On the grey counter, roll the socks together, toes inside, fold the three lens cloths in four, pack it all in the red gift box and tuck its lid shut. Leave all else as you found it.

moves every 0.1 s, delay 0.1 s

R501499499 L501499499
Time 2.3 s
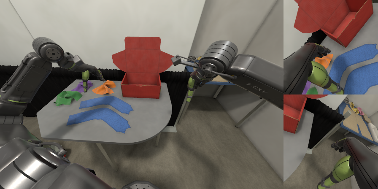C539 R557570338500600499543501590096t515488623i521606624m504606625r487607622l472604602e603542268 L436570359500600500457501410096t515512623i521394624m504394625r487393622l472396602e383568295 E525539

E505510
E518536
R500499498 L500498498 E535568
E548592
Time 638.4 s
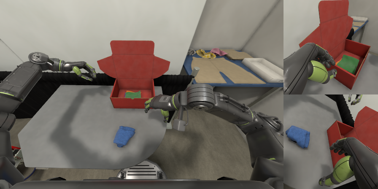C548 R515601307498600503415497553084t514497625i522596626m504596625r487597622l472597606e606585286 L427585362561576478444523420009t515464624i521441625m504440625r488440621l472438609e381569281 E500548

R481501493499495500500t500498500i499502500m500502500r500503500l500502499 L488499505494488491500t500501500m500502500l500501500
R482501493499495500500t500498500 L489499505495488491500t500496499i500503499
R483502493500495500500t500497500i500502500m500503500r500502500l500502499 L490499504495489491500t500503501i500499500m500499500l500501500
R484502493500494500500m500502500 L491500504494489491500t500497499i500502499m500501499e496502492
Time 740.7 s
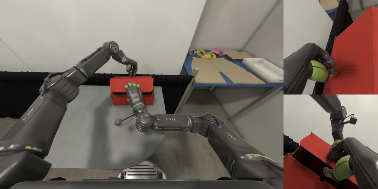C548 R481600345474561575481421558029t515525624i521569625m503568625r487570622l472571609e574601294 L484599388500600500418500442005t515463624i521443626m504443625r488442622l472440609e425562312 E500548

R501501500m500503501
R501502501 L500500499
R500504502500501499500m500503501 L500501499
R500505503 L500501499500500499500
R500506503500500500500
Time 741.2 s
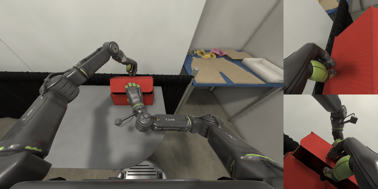C548 R481601346475561575481421558029t515525624i521569625m504569625r487570622l472571609e574602294 L484599388500600500418500442005t514463624i521443626m504443625r488442622l472440609e425562312 E500548

R500506504501500500500 L500501499t501502500
R500505504
R500504504501500501500 L501500498t502503500
R500505504501499501500 Lt502503501
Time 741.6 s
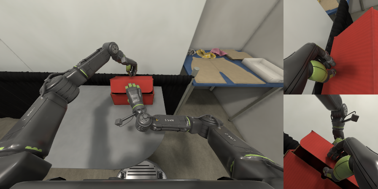C548 R481604347475560576481420557029t515525624i521569625m504569625r487570621l472571609e574603293 L484600388500600500418500442005t514463624i521443626m504443625r488442622l472440609e425563312 E500548

R501505504m501503501r501500500 Lt503503501
R500504504501500501500 L500500499
R500502503r500501501
Rm500503501 Lt503503501
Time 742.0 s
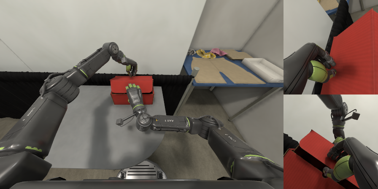C548 R481606349475559577482419556029t515525624i521569625m505569625r488569621l472571609e574603293 L484600388500600500418500442005t514463624i521443626m504443625r488442622l472440609e425563312 E500548

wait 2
Rm499502500r500502501 Lt504503501
Rm499501500
Rr500503501
Lt504503502
R501500502r499504501
R501501503
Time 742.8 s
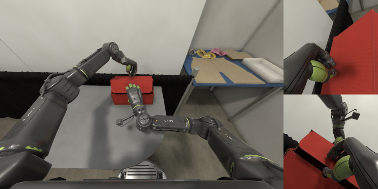C548 R481606349475558577482419556030t515525624i521569625m504571625r488568621l472571609e574603292 L484600388500600500418500442005t515463624i521443626m504443625r488442622l472440609e425563312 E500548

R500502503m500499500r499505501
R500502504 Lt503504501
R501501504 L501500498
R501501504r500505502 Lt503504500
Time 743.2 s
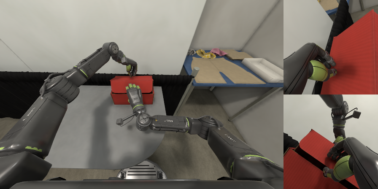C548 R481607350475558577482419556030t515525624i521569625m504570625r487568621l472571609e574604292 L484600388500600500418500442005t515463625i521443626m504443625r488442622l472440609e425563312 E500548

R501501504r500506502 Lt503504500
R500501504
R500501504
R500501504r499506501 Lt503504501
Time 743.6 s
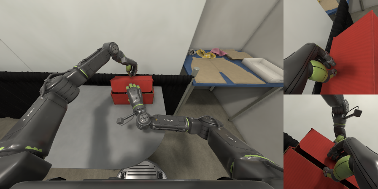C548 R481607351475558577482419556029t515525624i521569625m504570625r488569622l472571609e574604292 L484600388500600500418500442006t515464624i521443626m504443625r488442622l472440609e425563312 E500548

R500501504
R500501504
R500501504
hold
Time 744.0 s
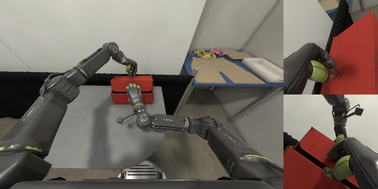C548 R481608352475558577482419556029t515525624i521569625m504570625r487570621l472571609e574604292 L484600388500600500418500442006t515464624i521443626m504443625r488442622l472440609e425563312 E500548

R500500503
R500500503
hold
Lt503503501
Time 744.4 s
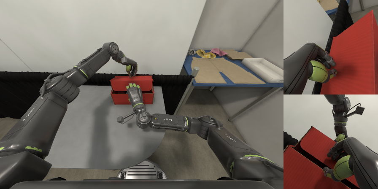C548 R481609353475558577482419556029t515525624i521569625m504570625r487571621l472571609e574604292 L484600388500600500418500442006t515464624i521443626m504443625r488442622l472440609e425563312 E500548

hold
Rr500504502
Rr500503502
R500500501e501496503
R500502500 L500501499t502503501
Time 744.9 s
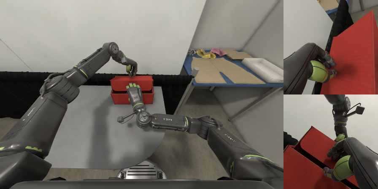C548 R481609353475558577482419556029t515525624i521569625m504570625r487570622l472571609e574604292 L484600388500600500418500442006t515464624i521443626m504443625r488442622l472440609e425563312 E500548

R500503499 L500502499
R500504499 L500503498
R500503499r499504500 Lt501502501
R500503499r499504500 L500503499
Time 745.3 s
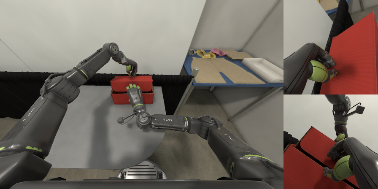C548 R481610353475558577482419556029t515525624i521569625m504570625r488570622l472571609e574604293 L484600388500600500418500442006t516465625i521443626m504443625r488442622l472440609e425563312 E500548

R500503499 L500503499
R500503500 L500503499
R500503500 L500504499t500501500
R500503499r500504501 L500504500
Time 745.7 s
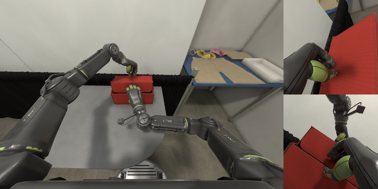C548 R481612353475558577482419556029t515525624i521569625m504570625r487570621l472571609e574604292 L484601388500600500418500442006t516465625i521443626m504443625r488442622l472440609e425564312 E500548

R501503499 L500504500
R501503499 L500504499t499501500
R501503500 L500504499
R500503500
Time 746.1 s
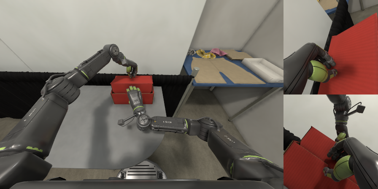C548 R481613352475559577482419556029t515525624i521569625m504570625r488570621l472571609e574605291 L484602388500600500418500442006t516465625i521443626m504443625r488442622l472440609e425564312 E500548

R500503499 L500504500t499500500
R500503499
L500503499
hold
